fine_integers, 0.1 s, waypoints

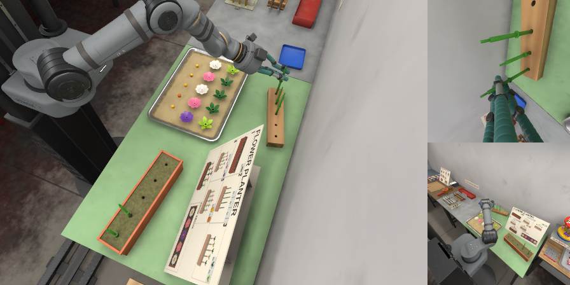R 723 393 137, 80 34 -50, -20 -63 -75, 15. Base. Camera 715 -353 871, -15 45 -88, 93 37 3
72318,39301,13704,-21433,7205,-9846,1461,0,0,0

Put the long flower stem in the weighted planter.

72293,39243,13729,-21352,7362,-9856,865,-4,35,1
